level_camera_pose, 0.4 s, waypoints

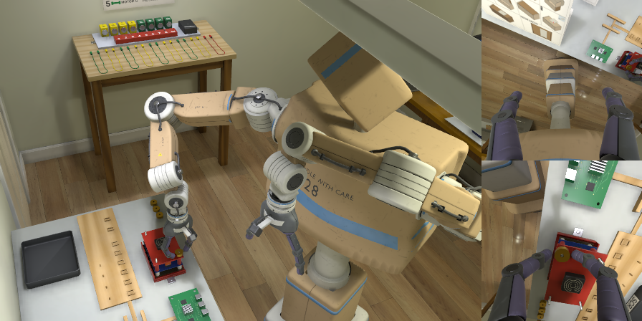R -129 1179 1017, 1 100 0, -82 0 -57, 31, tips 0 -24 146, 0 24 147. L 120 862 752, 0 100 0, -75 0 67, 126, tips 0 75 146, 0 -74 147. Base. Camera 2095, 3 62 78, 100 -5 0
R468795504501600500418500443031t500500500i500500500 L530715438500600500425500567126t500500500i500500500 B500500500

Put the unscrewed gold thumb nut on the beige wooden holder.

R468795504501600500416501446025t500505500i500494500
